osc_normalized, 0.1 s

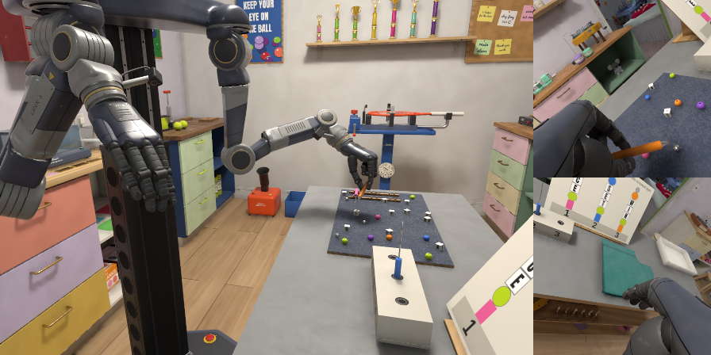R 355 -239 250, 0 0 -100, 100 0 0, 96, tips 15 -12 123, 21 106 124, 4 106 125, -13 107 122, -28 104 102. L 405 426 104, 24 -10 -96, -97 -7 -24, 0, tips 15 -36 124, 17 -57 126, 6 -45 64, -10 -43 57, -22 -42 52. Base. Camera 826 -493 412, -64 72 -28, 75 66 -2

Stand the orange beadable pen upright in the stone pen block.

[-0.001, -0.003, 0.000, 0.000, 0.000, 0.000, -1.00, 0.000, 0.000, 0.000, 0.000, 0.000, 0.000, 0.000, 0.000, 0.000, 0.000, 0.000, 0.000, 0.000, 0.000, 0.000, 0.042, -0.140, 0.025, 0.089, -0.034, -0.066, 1.00, 0.005, 0.012, 0.006, -0.002, -0.011, 0.001, 0.000, 0.000, 0.000, 0.000, 0.000, 0.000, 0.000, 0.000, 0.000, 0.000, 0.000, 0.000]
